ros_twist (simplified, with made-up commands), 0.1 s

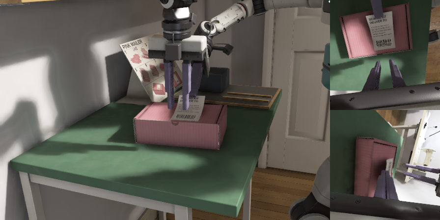R 503 -49 910, 16 80 -57, 11 56 82, 0. L 535 97 931, 2 -7 -100, -98 20 -4, 26. Camera 481 904 1200, 10 -94 -33, -99 -9 -5

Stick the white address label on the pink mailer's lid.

right_twist: {linear: {x: -0.007, y: -0.004, z: -0.013}, angular: {x: 0.00, y: 0.00, z: 0.00}}
right_gripper: {position: 0.000}
left_twist: {linear: {x: -0.046, y: -0.159, z: -0.118}, angular: {x: 0.12, y: 0.03, z: -0.01}}
left_gripper: {position: 0.026}
